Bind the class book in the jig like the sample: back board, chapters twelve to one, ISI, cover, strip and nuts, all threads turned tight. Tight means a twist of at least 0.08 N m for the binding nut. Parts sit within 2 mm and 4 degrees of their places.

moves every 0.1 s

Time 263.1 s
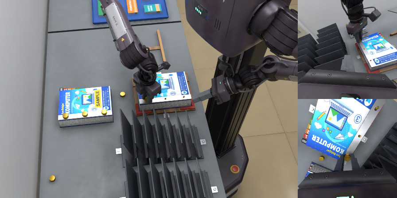C555 R496797458500600500565500424020e459709519 L538772441414551491512535593000e653704410

R500500501500507500500
R500500501500512500500
R500499500500509500500
R500499500500504500500
hold
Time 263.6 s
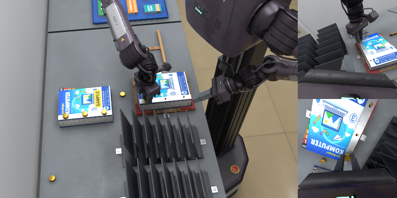C555 R496797458501600500556500417020e459709520 L538772441414551491512535593000e653704410

hold
R500500501500501500522
hold
hold
hold
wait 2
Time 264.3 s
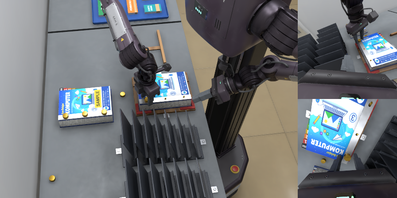C555 R495797458501600501555500417042e459709520 L538772441414551491512535593000e653704410

hold
hold
R501495501 L505499499
R500487501e494490497 L511497495e499494481
R491484508499497501500e488479504 L521494488e495488463
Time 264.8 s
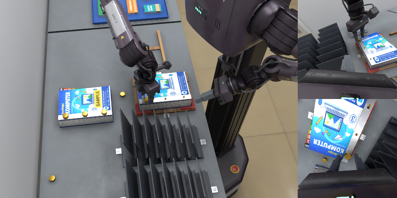C555 R495793459501600500556500417042e458708519 L541771440414550491512535593000e653703406

R476486519500492501500e488473523 L532493480e493480449
R465490528500489500500e493474538 L534493480e489478452
R460495533500488499500 L525494486e489484466
R459499535500488500500 L515496493e493491482
R458499535500488500500
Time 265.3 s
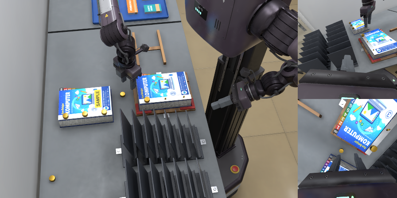C555 R475790475500600500572500430042e455694539 L554768431414551492512535593000e648693385

R458499534500487500500
R457499533500487500500
R457499533500488501500 L501500500
R458499533500488501500
R458499533500487500500
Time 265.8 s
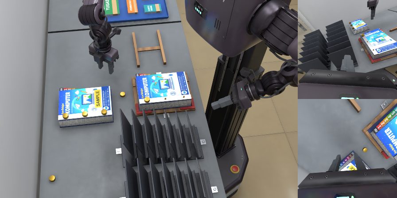C555 R451790494500600500586500449042e461684556 L554768431414551491512535593000e648693385

R458499533500487500500
R459499534500487501500
R459499534500487501500
R459499533500488500500
R460498531500488500500
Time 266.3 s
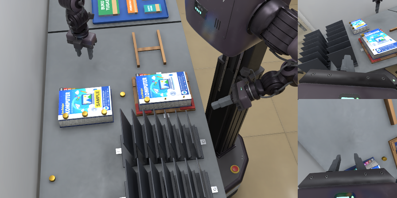C555 R430790510500600500595500469042e465680562 L554768432414551491512536593000e648693385

R466498527500490501500
R477499519500493501500
R488499510501496501500
hold
R501498500500500500500
